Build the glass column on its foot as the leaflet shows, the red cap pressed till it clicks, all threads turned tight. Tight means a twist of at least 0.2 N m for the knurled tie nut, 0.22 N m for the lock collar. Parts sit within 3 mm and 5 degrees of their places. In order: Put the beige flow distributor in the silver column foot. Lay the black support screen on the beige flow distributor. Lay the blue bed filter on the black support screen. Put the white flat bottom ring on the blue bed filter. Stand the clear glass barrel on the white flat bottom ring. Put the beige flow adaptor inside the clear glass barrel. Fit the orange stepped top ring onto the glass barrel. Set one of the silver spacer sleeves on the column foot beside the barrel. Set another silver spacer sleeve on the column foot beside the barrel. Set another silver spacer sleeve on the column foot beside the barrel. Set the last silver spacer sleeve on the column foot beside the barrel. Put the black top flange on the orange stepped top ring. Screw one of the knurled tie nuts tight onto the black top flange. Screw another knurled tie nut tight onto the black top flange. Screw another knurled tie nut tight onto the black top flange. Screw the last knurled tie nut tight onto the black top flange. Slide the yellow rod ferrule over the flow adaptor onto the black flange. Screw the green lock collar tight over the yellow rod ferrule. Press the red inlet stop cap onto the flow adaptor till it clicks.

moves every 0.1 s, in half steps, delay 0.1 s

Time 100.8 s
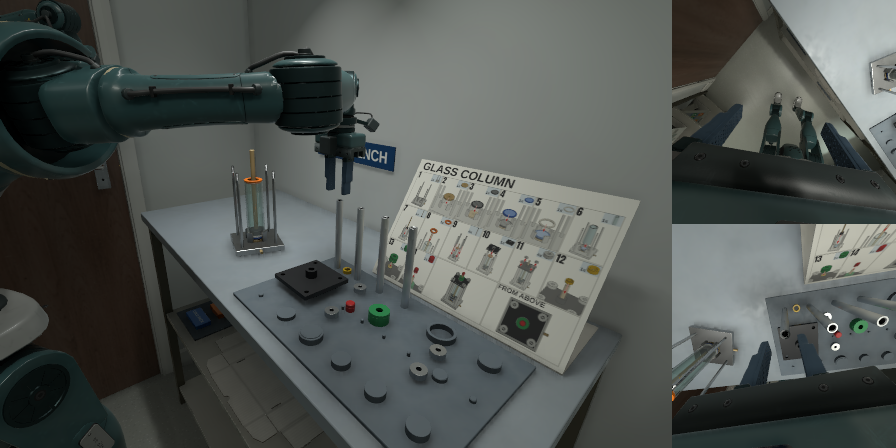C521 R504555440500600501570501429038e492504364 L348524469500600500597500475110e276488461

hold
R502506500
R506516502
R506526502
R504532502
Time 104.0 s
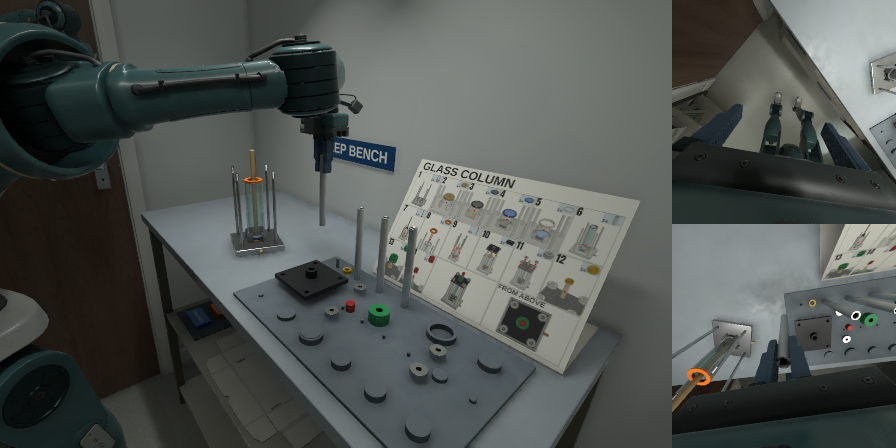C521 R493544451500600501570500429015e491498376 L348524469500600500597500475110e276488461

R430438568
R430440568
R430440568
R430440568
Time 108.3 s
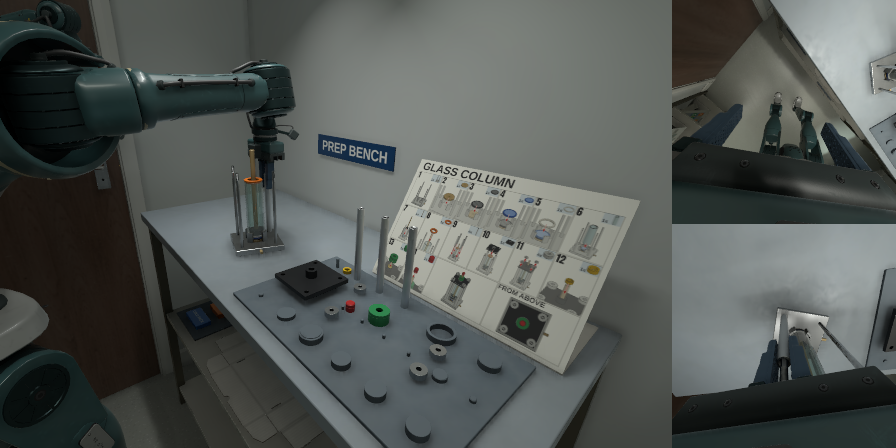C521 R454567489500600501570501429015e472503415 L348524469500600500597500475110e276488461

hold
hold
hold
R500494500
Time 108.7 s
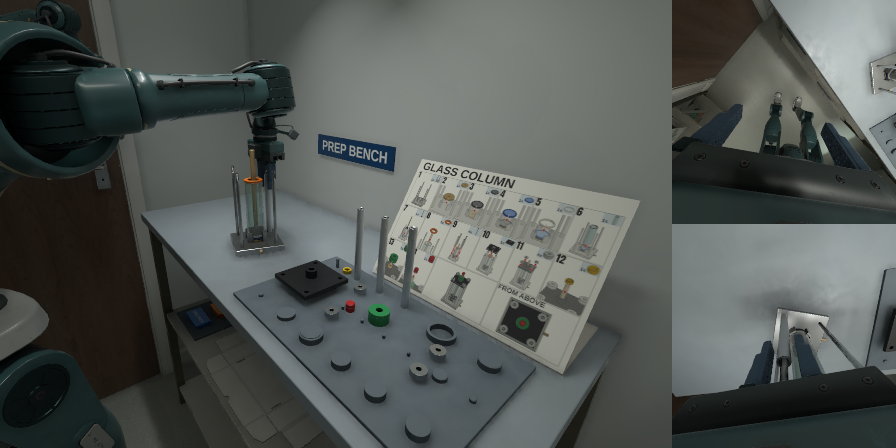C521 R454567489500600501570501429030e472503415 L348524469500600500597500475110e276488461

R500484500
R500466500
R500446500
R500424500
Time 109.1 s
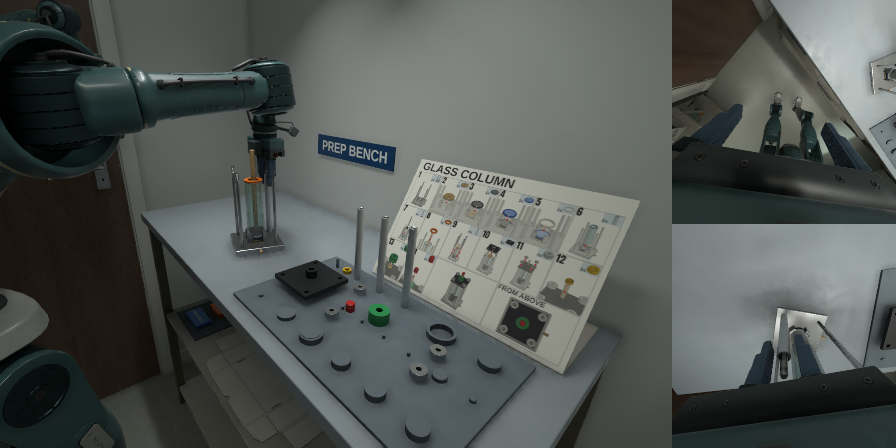C521 R454564489500600501570501429030e472502415 L348524469500600500597500475110e276488461

R500408498
R515424483
R543464457
R564500436500500500506
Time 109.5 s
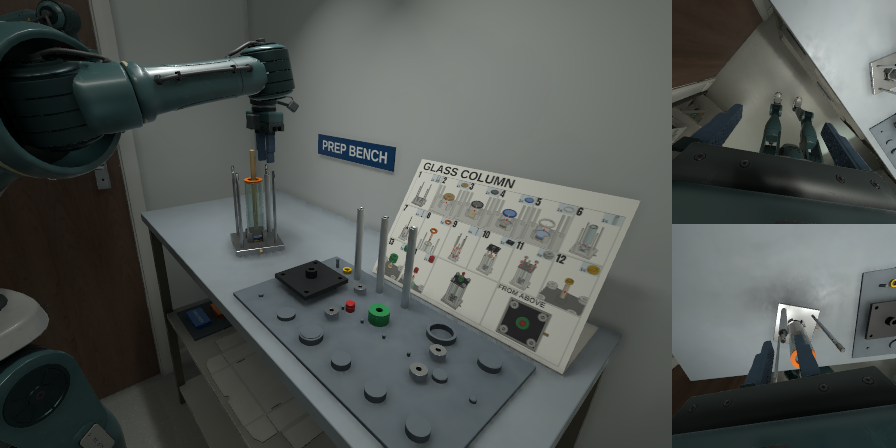C521 R455547488500600501570501429030e472495413 L348524469500600500597500475110e276488461

R574514426
R574516426
R576514423e541506423
R576512423
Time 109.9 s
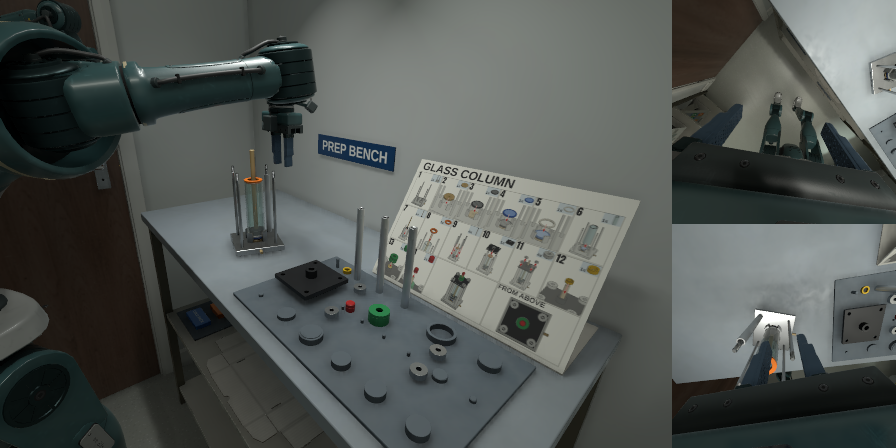C521 R470548474500600502570501429036e483497398 L348524469500600500597500475110e276488461

R574510424
R574510424
R576510425
R576510425
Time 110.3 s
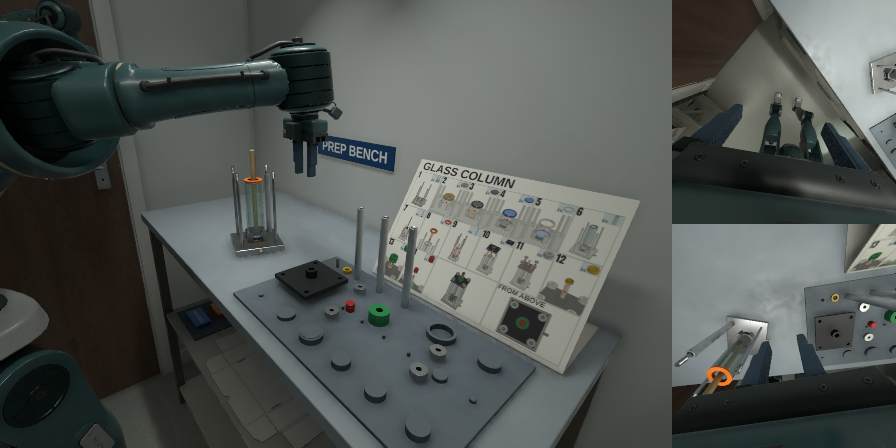C521 R486550458500600502570501429036e490499381 L348524469500600499597500475110e276488461

R574510426
R574512424
R574512426
R570510430
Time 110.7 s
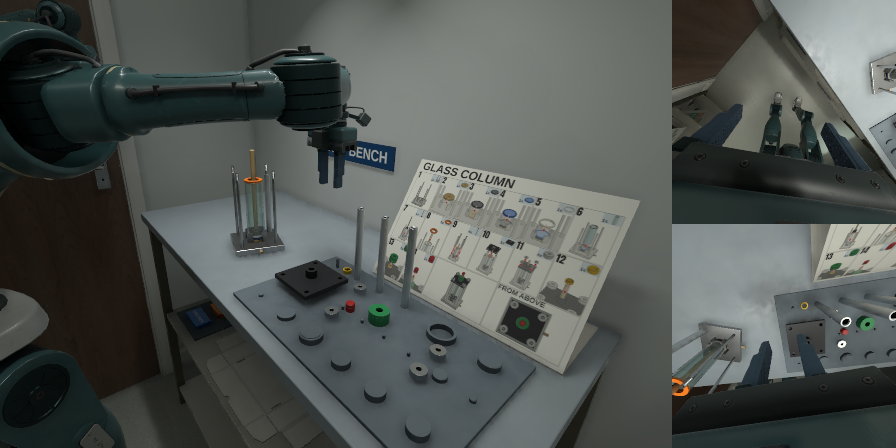C521 R502553442500600502570501429036e492503366 L348524469500600500597500475110e276488461

R558508440
R545506455
R531504471
R517502483
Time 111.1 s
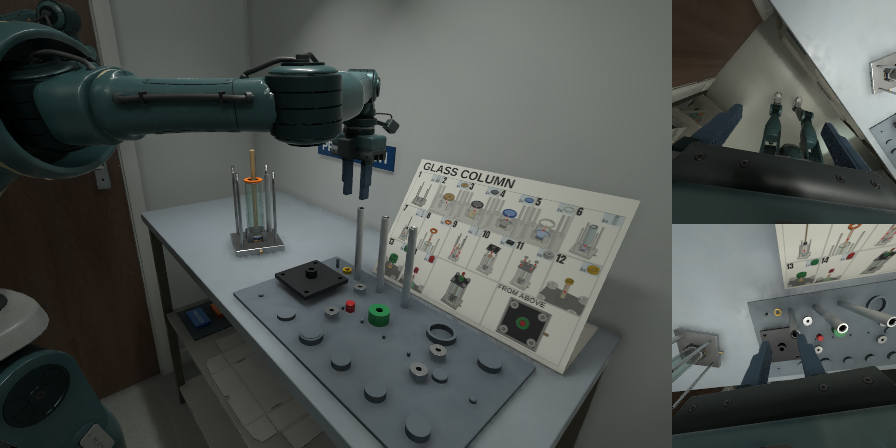C521 R515554429500600502570501429036e492506356 L348524469500600500597500475110e276488461

hold
hold
hold
R500508500
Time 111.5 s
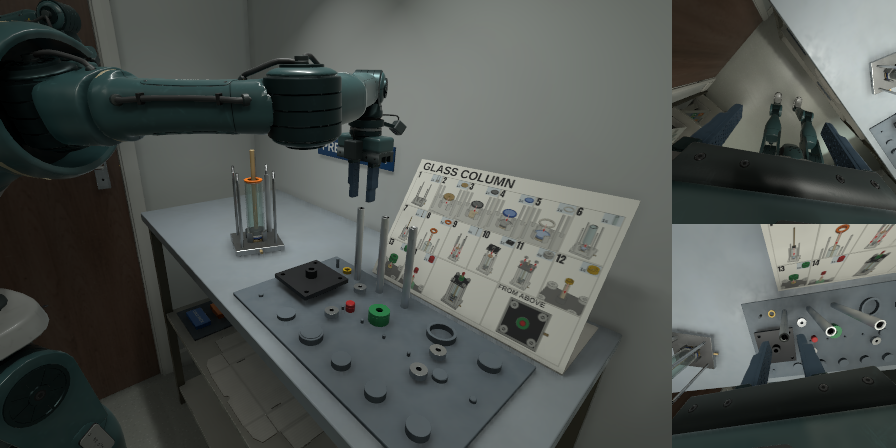C521 R517555427501600501570501429036e492507354 L348524469500600500597500475110e276488461

R500516500
R500526500
R500532500
R500536500
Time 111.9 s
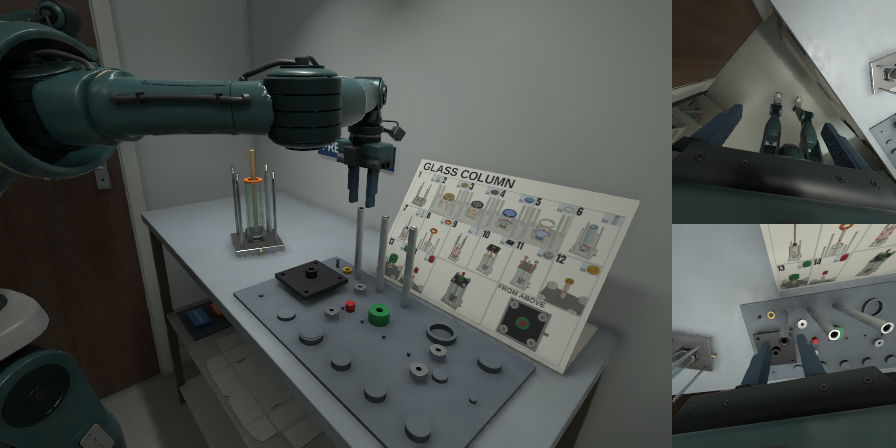C521 R517559427501600501570500429036e492507354 L348524469500600500597500475110e276488461

R500536500
R500534500
R500532500
R500528500
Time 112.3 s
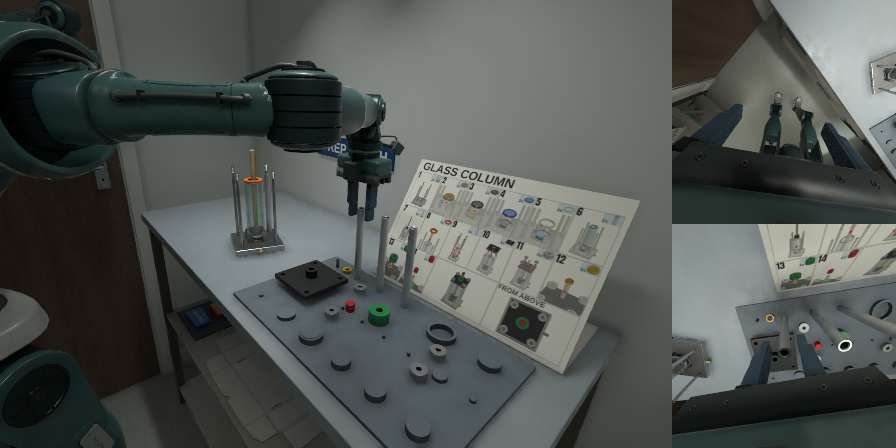C521 R517566427501600501570500429036e492508354 L348524469500600500597500475110e276488461

R500520500
R500510500
R500504500
hold
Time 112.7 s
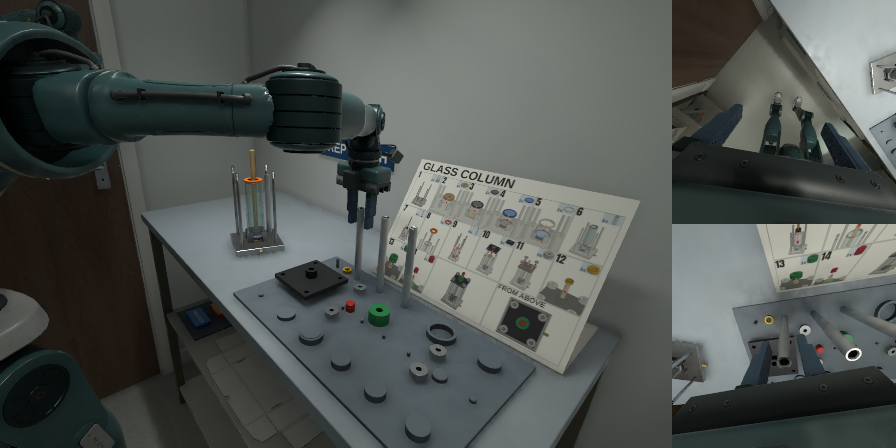C521 R517570427501600501570501429036e492508354 L348524469500600500597500475110e276488461

R500500500500500500464
hold
hold
hold
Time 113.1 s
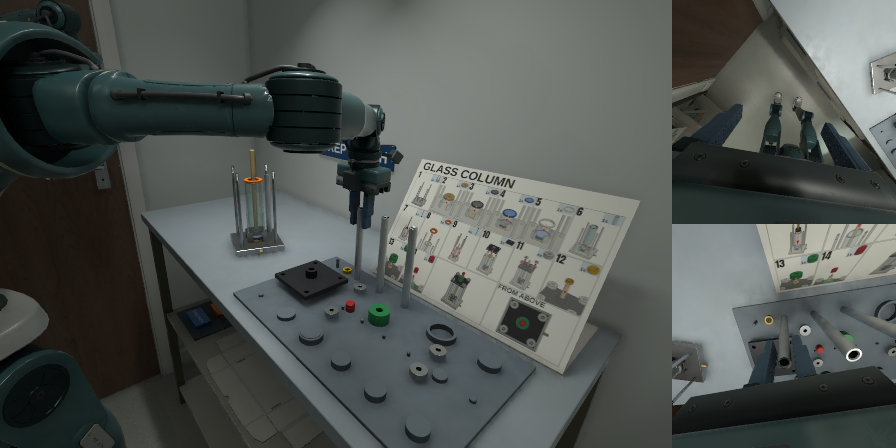C521 R517570427501600501570501429019e492508354 L348524469500600500597500475110e276488461

hold
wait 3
R500490500
R500476500
R500452500
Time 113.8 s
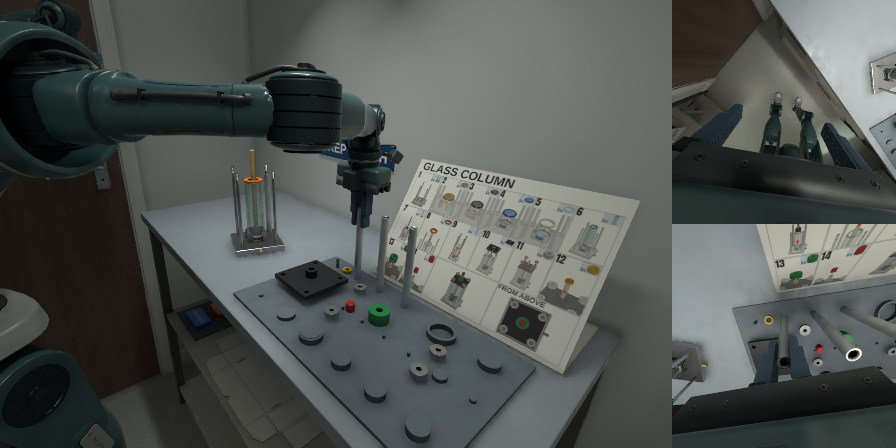C521 R517569427501600501570501429015e492508354 L348524469500600500597500475110e276488461

R494434502
R474424513500504500500
R451424524498508500500
R431432536498512500500e501480526
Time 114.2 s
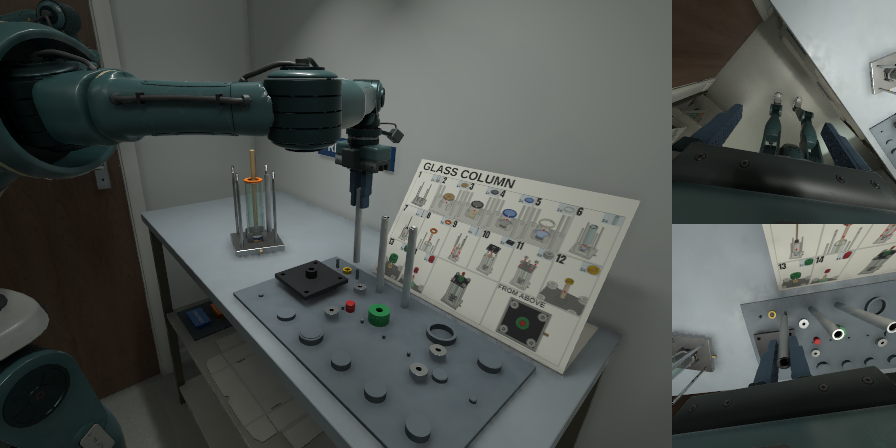C521 R515557428501600502569501428015e492507354 L348524469500600500597500475110e276488461

R419444543500514500500e499476528
R415450543500514500500
R415448543500514500500
R415448543500516502500
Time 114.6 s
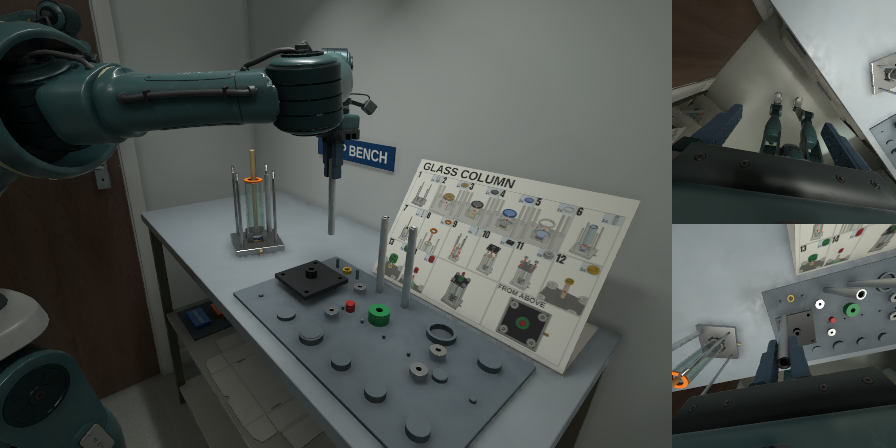C521 R499544436501600501562500422015e492503361 L348524469500600499597500475110e276488461

R413450543500516502500
R415450543500514500500
R413448545500514500500
R415448545502516500500e482460561
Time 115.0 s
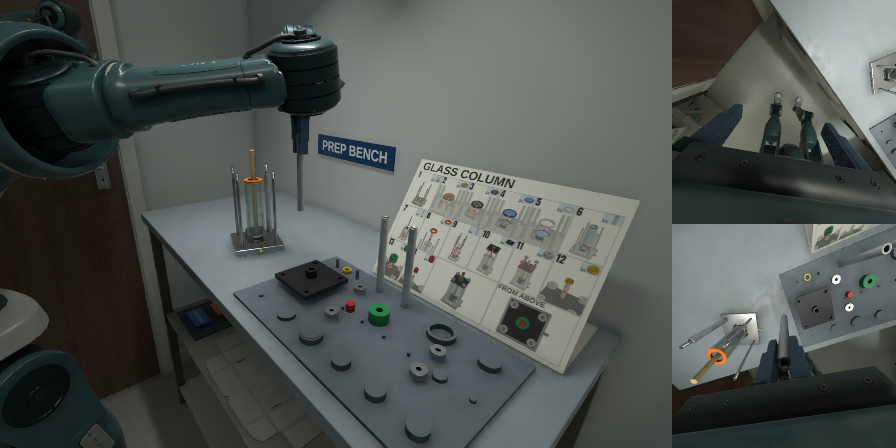C521 R480533445501600501553500415015e491497372 L348524469500600500597500475110e276488461

R415448545502516500500e478456559
R415450543500514502500e474460561
R415452545500514502500e468460565
R416456553500514500500e460460569
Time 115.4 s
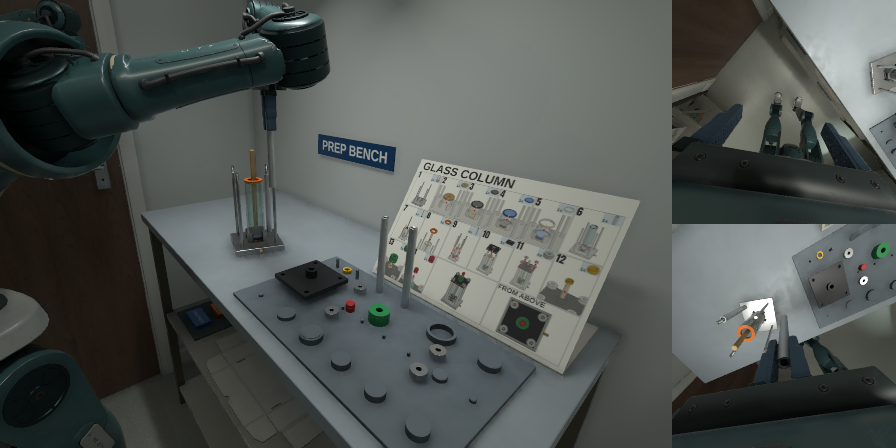C521 R462522454500600501544501410015e487489385 L348524469500600500597500475110e276488461

R418462561502516500500e452462574
R424476571500514500500e446470576
R432488576500514500500e442478576
R442498574500512500500e444486568
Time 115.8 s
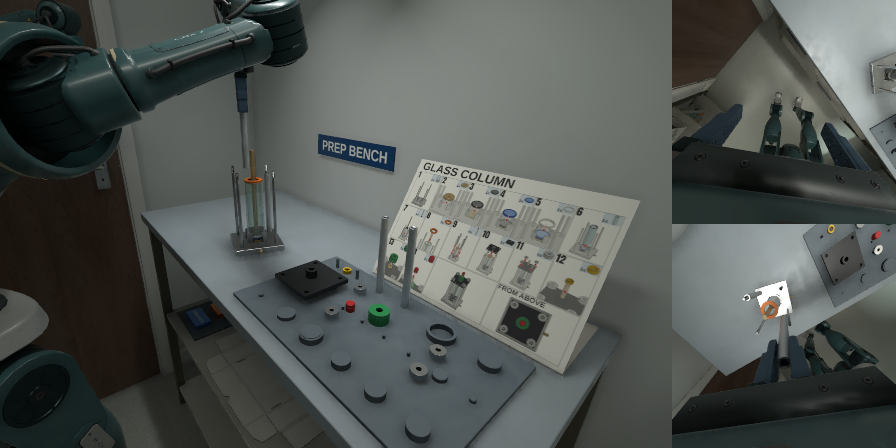C521 R445514466500600501533501406015e477481400 L348524469500600500597500475110e276488461

R452502564502510500500e450492554
R469504543502508500500
R481506525
R492504512
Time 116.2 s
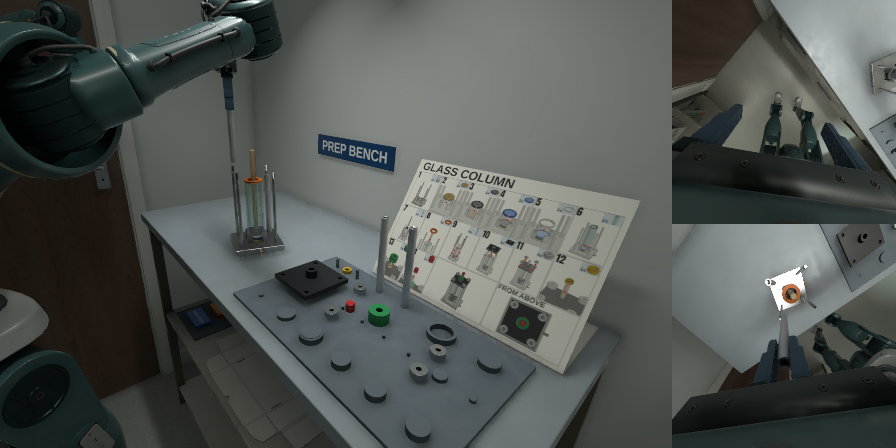C521 R434515479500600501526501403015e466479413 L348524469500600499597500475110e276488461

hold
hold
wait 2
R500500500500502500500
R500504498
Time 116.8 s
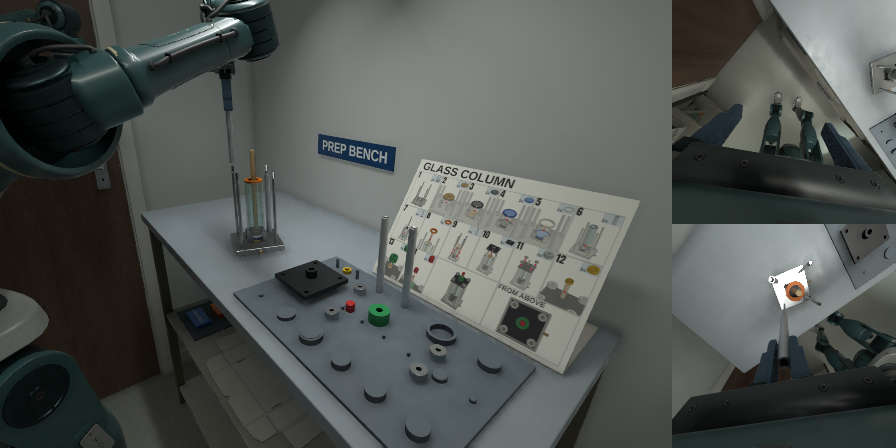C521 R433515481500600501526501403015e465479414 L348524469500600500597500475110e276488461

R500510498
R500512498
R500512500
R500510500
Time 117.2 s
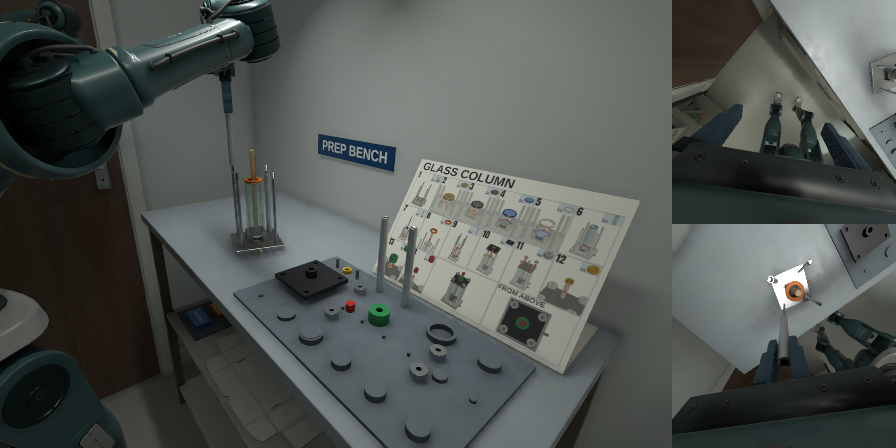C521 R433517481500600501525501403015e465480414 L348524469500600500597500475110e276488461

R500510500
R500508500
hold
hold
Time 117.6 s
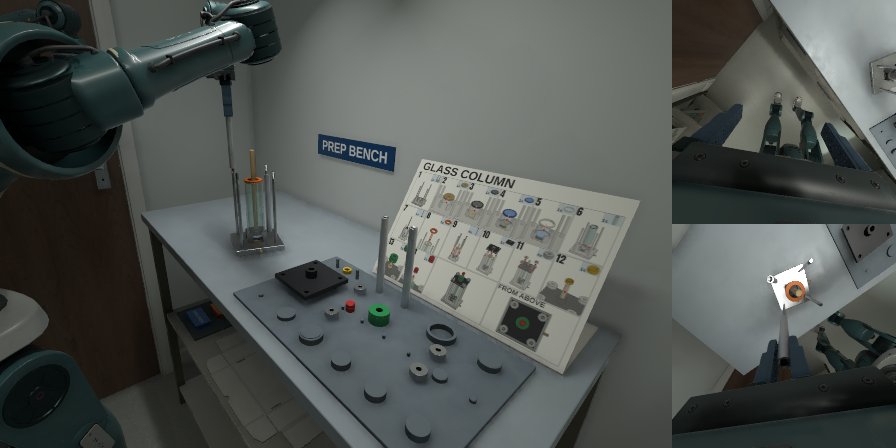C521 R433519481500600501525501403015e466480414 L348524469500600500597500475110e276488461

R500500500
R500510500
R500526500
R500550500
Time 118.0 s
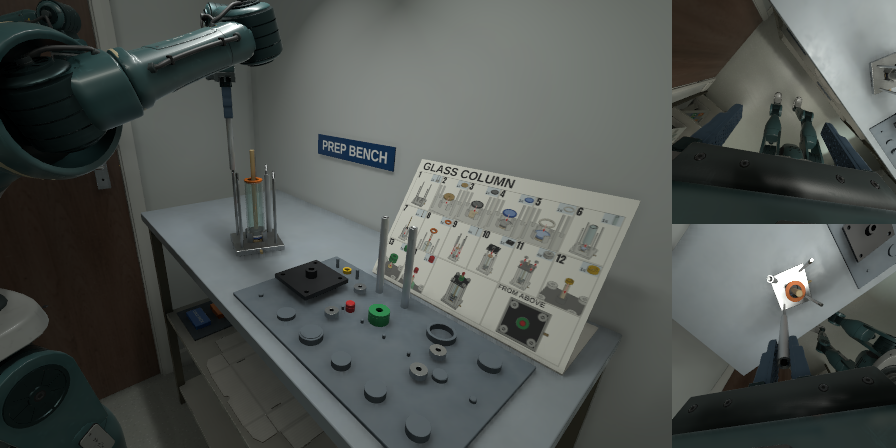C521 R433520481500600501525501403015e466481414 L348524469500600500597500475110e276488461

R500572500
R500590500
R500596500
R500600500e512538502
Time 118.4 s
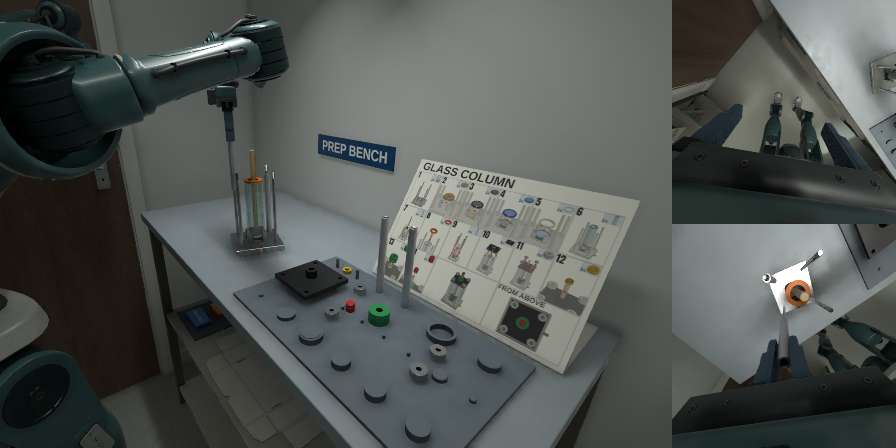C521 R433536481500600501525501403015e469487414 L348524469500600500597500475110e276488461

R500602500e510538502
R500594500e506534504
R500584500
R500564500
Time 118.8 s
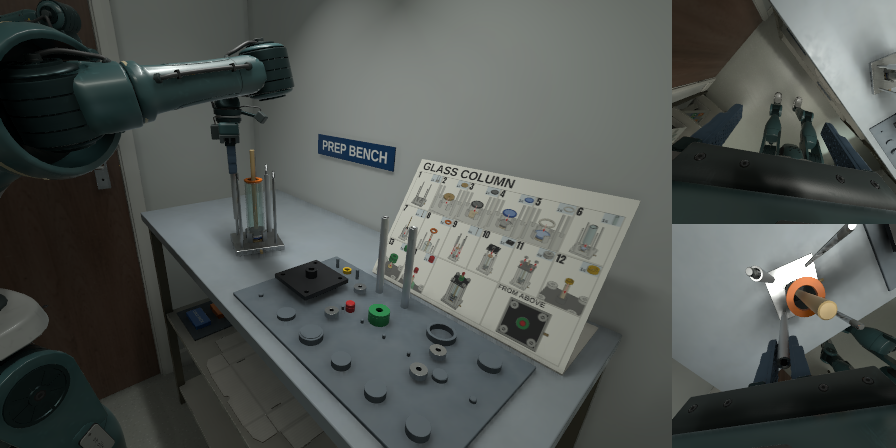C521 R433557481500600501525501403015e471495415 L348524469500600500597500475110e276488461

R500546500
R500530500
R500520500
R500510500
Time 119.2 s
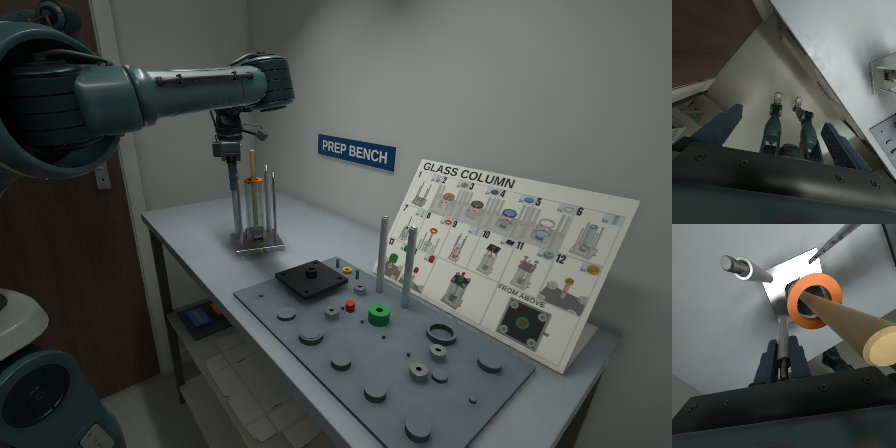C521 R433567481500600501525501403015e471500415 L348524469500600500597500475110e276488461

R500504500
hold
hold
R500500500500500500515
hold
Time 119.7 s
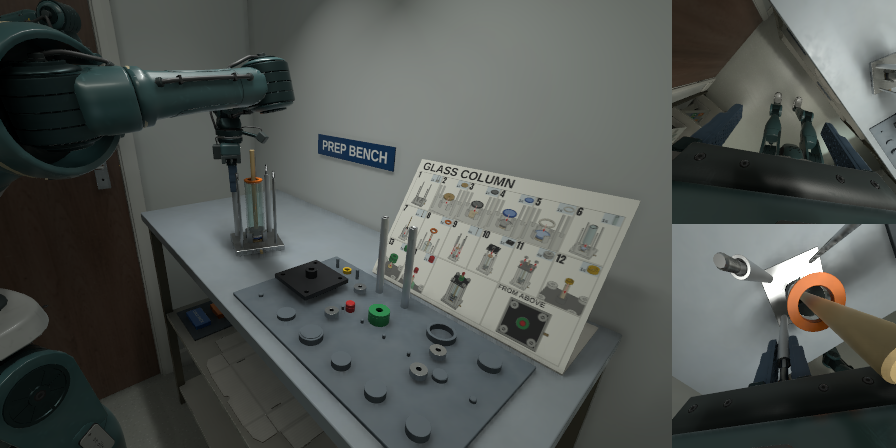C521 R433568481500600501525501403015e471501416 L348524469500600500597500475110e276488461

hold
hold
R500498500
R500488500
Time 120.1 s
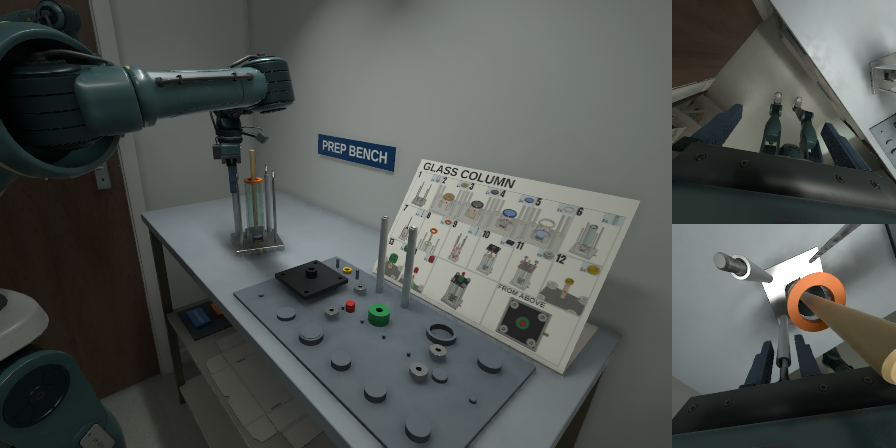C521 R433568481500600501525501403030e471501416 L348524469500600500597500475110e276488461

R500472500
R500448500
R502426500
R504406498
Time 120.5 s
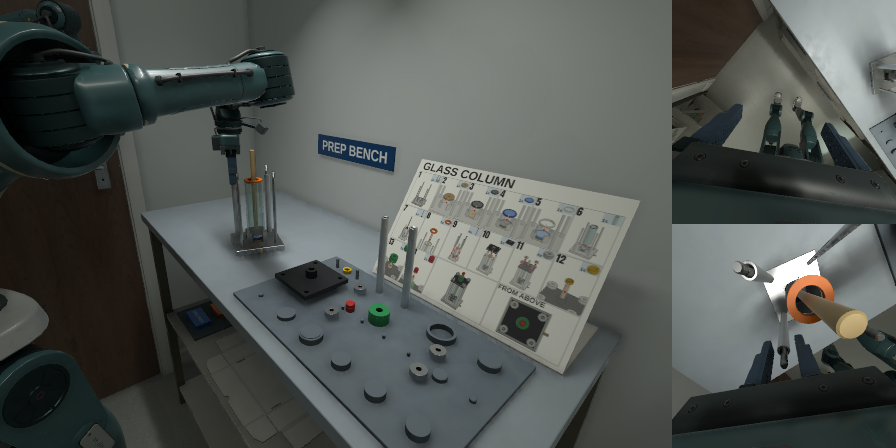C521 R433560481500600501525501403030e471498415 L348524469500600500597500475110e276488461

R508396494
R527402477
R553422460500500500506
R576456445e546484430
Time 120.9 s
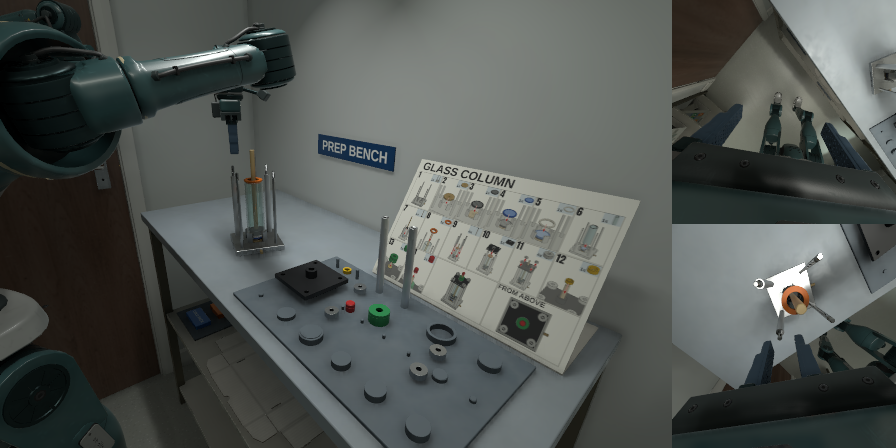C521 R437539478500600502525501403030e472490412 L348524469500600499597500475110e276488461

R590486437
R594504433
R592510433
R592518433
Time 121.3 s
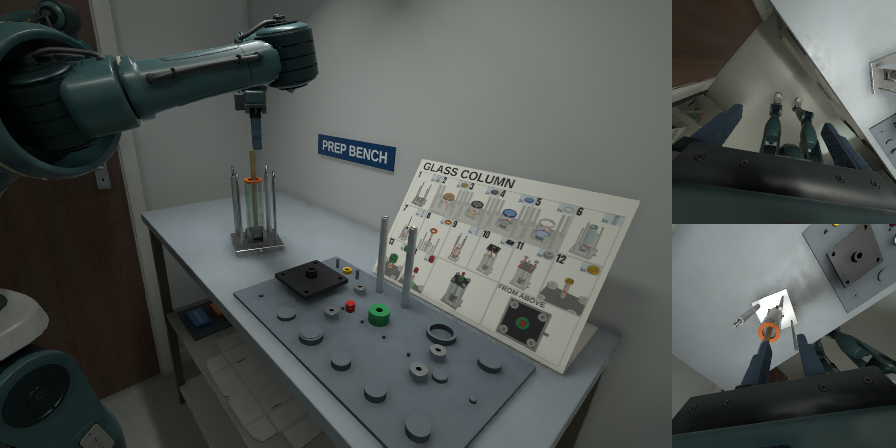C521 R456536465500600502525502403036e482490396 L348524469500600499597500475110e276488461

R590522435
R590526435
R590524435
R592524433
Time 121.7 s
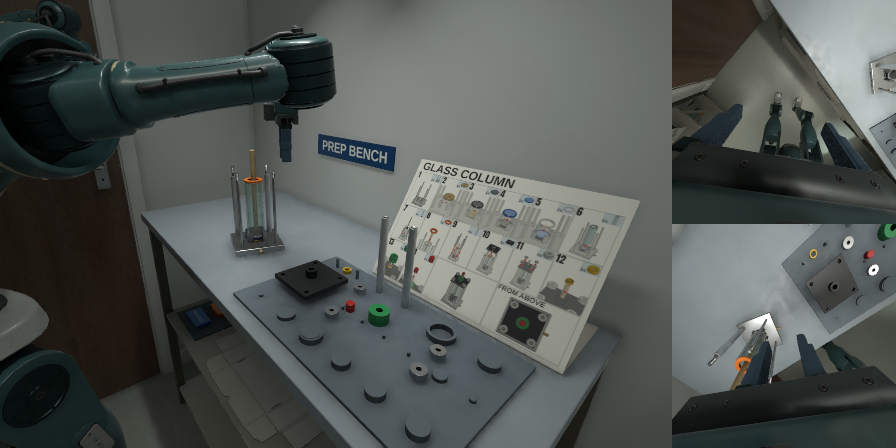C521 R476541451500600502525502403036e490496378 L348524469500600499597500475110e276488461

R590524435
R590526435
R590524435
R590524435498500500500
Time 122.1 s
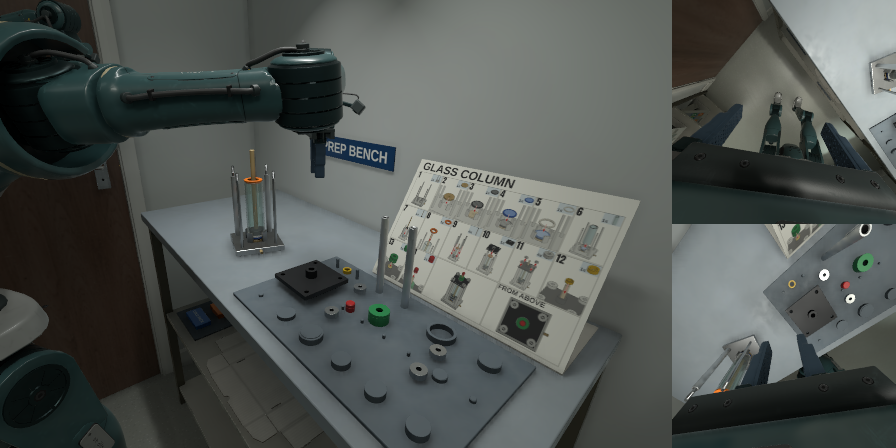C521 R495546437500600502525502403036e492503363 L348524469500600500597500475110e276488461

R590524435
R592526435
R590524435
R580522441
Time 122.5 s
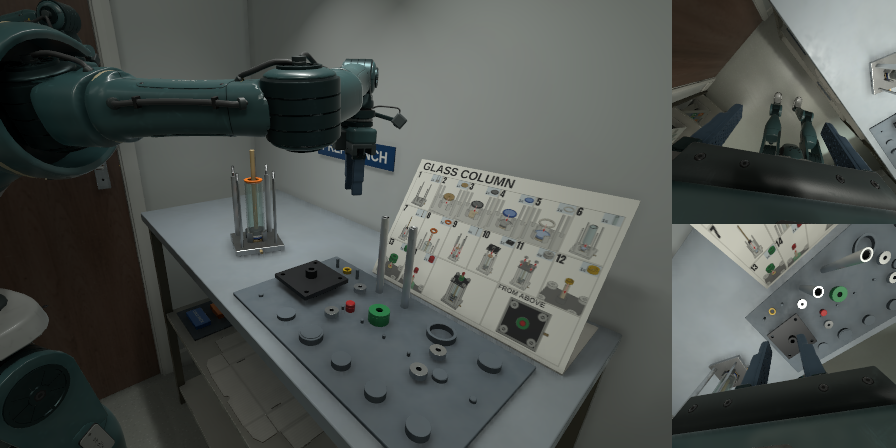C521 R514551423500600501525501403036e492507352 L348524469500600500597500475110e276488461

R566518452
R547512466
R529508479
R514504492
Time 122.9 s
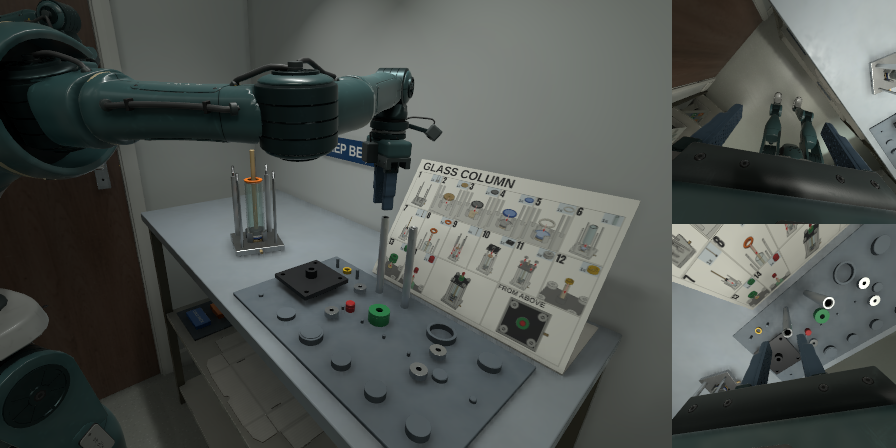C521 R527554414500600501525501403036e491509347 L348524469500600500597500475110e276488461

hold
hold
hold
R500506500
R500516500
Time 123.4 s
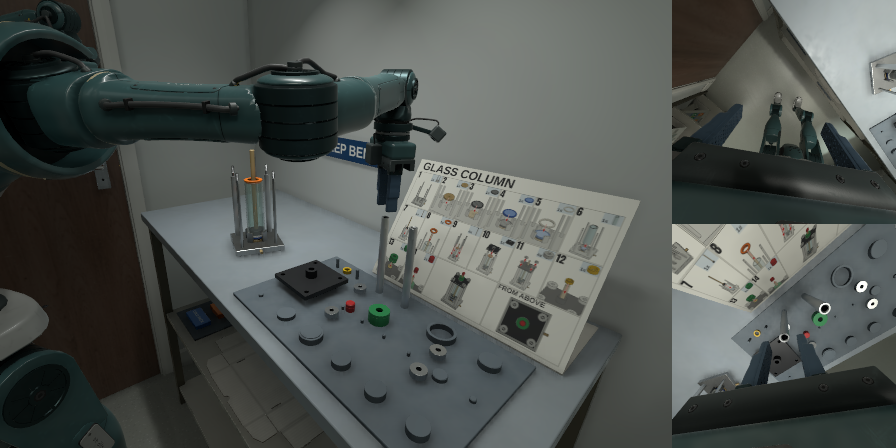C521 R528555413501600501525501403036e491509347 L348524469500600500597500475110e276488461

R500526500
R500532500
R500534500
R500536500
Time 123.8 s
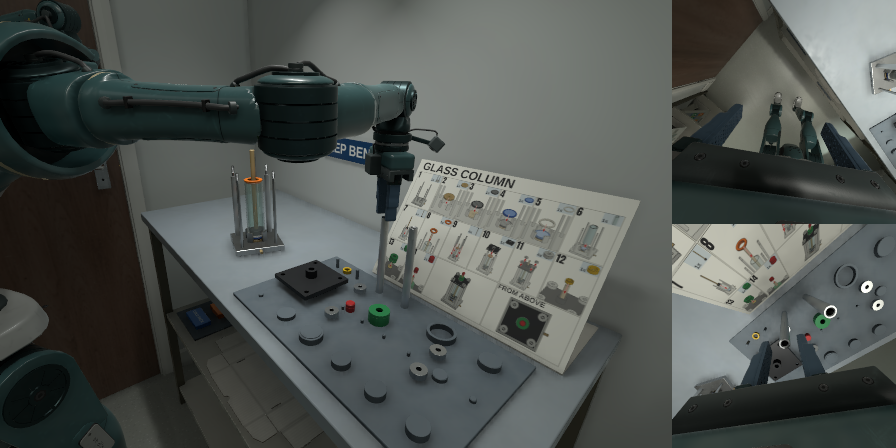C521 R528561413501600501525501403036e491509347 L348524469500600500597500475110e276488461

R500534500
R500534500
R500528500
R500520502
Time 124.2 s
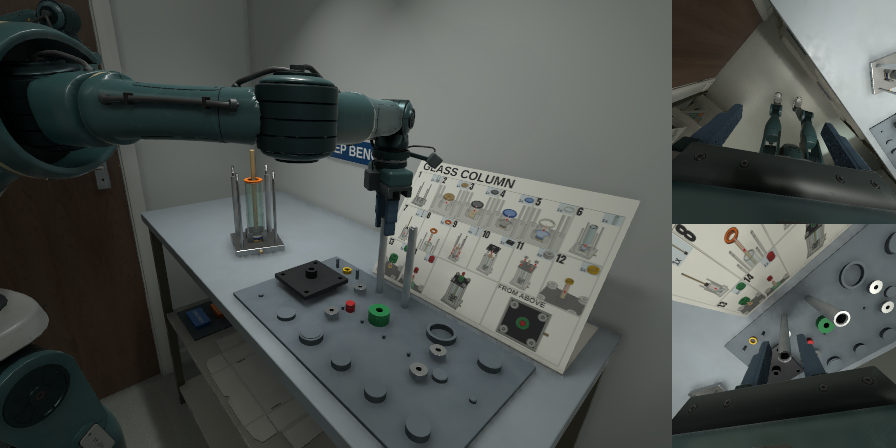C521 R528568413501600501525500403036e491509347 L348524469500600500597500475110e276488461

R500510502
hold
hold
R500500500500500500464
hold
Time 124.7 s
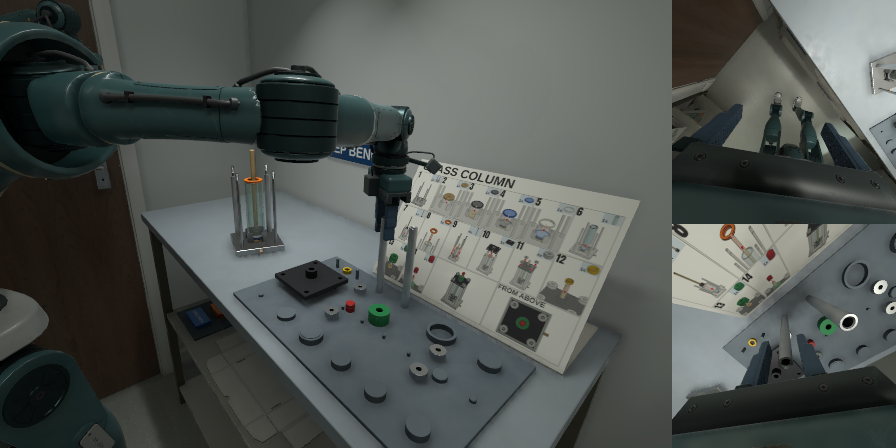C521 R528570413501600501525501403036e491510347 L348524469500600500597500475110e276488461

hold
hold
hold
hold
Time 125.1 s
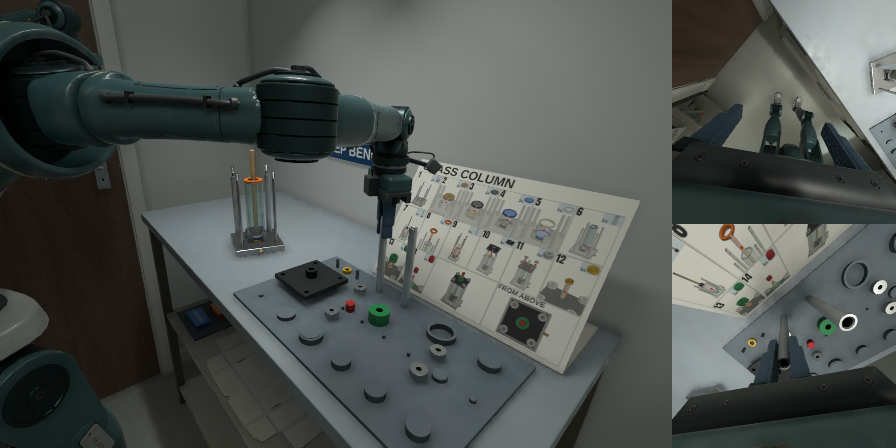C521 R528570413501600501525500403014e491510347 L348524469500600500597500475110e276488461

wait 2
R500488500
R498474500
R498448500
R494428506
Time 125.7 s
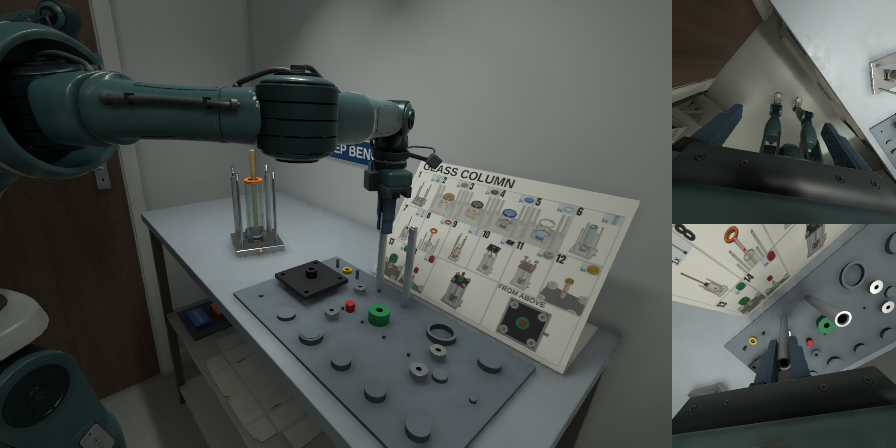C521 R528566413501600501525500403014e491509347 L348524469500600500597500475110e276488461

R473422523
R449424544
R432434558
R424442565
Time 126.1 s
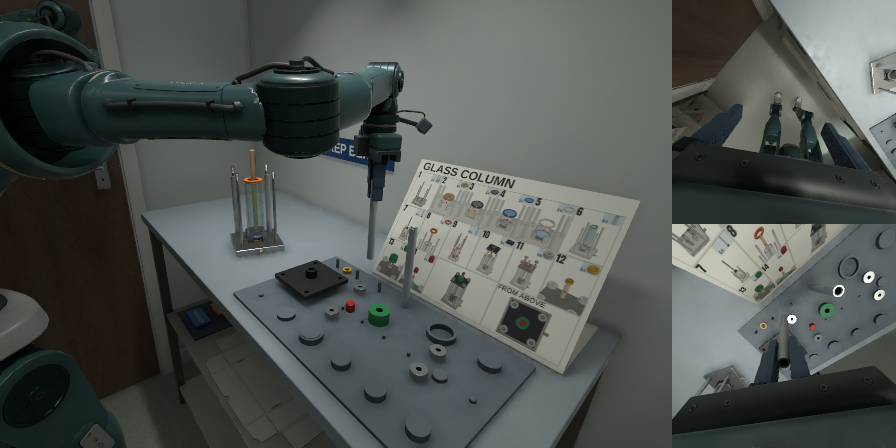C521 R521550420501600501525501403014e491508349 L348524469500600500597500475110e276488461

R422448567
R422448567
R424448567e500472560
R422446567e496464562
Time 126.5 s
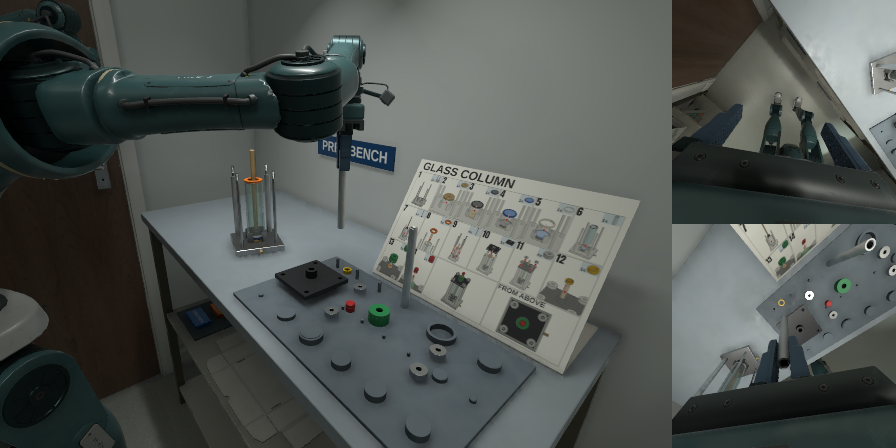C521 R504539433501600501525501403014e492505359 L348524469500600500597500475110e276488461

R422446567
R422448567
R422448569
R422446567
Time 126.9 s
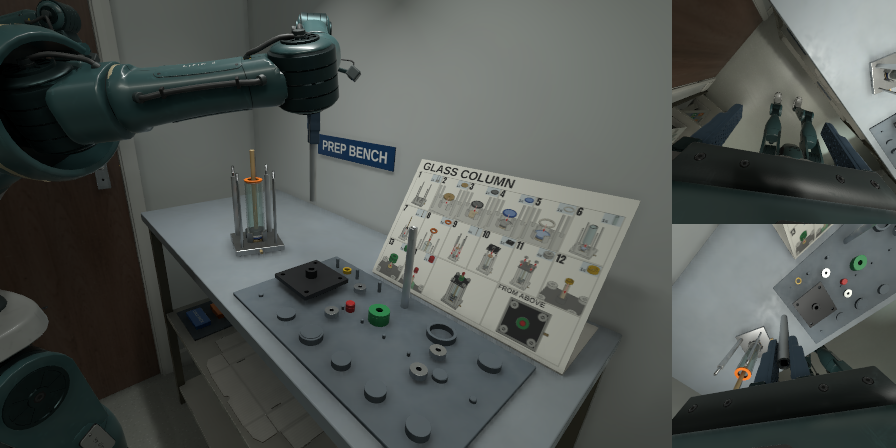C521 R488528447500600501525501403014e491498373 L348524469500600500597500475110e276489461

R422446567
R424450567e466452571
R430460560e464450559
R440472552e464452547
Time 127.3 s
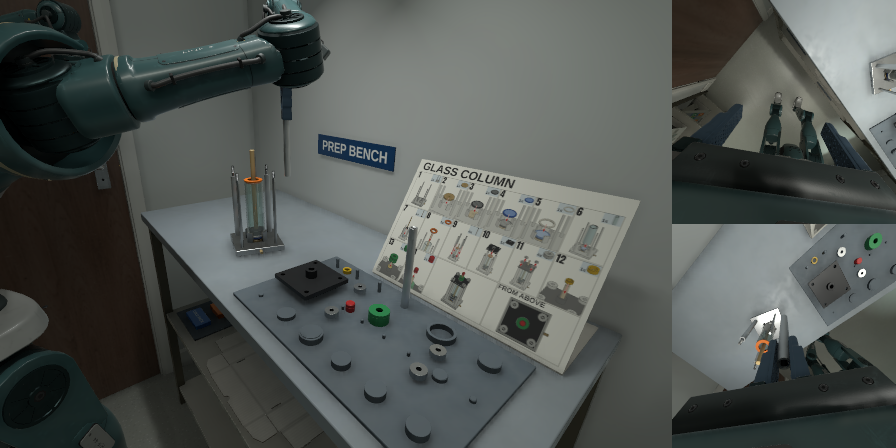C521 R471517461500600501525501403014e485489389 L348524469500600500597500475110e276488461

R457490535e473472533
R475500521
R488504510
hold
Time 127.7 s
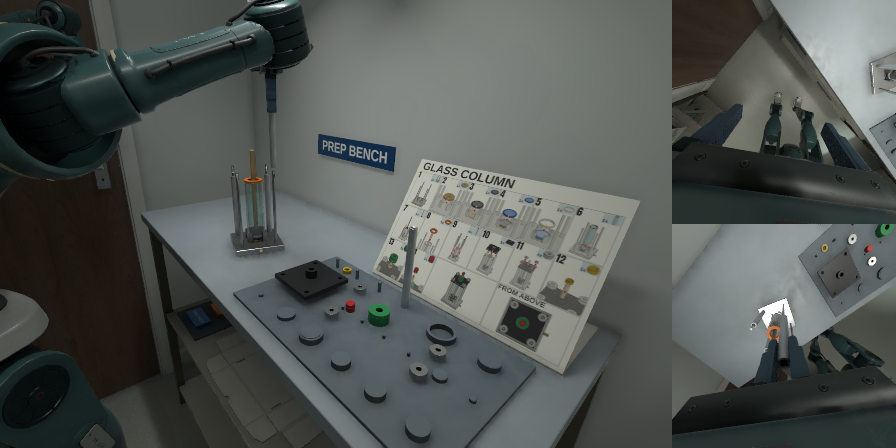C521 R463515468500600501525501403014e479483397 L348524469500600500597500475110e276488461

hold
hold
R500504500
R500508500
R500510498
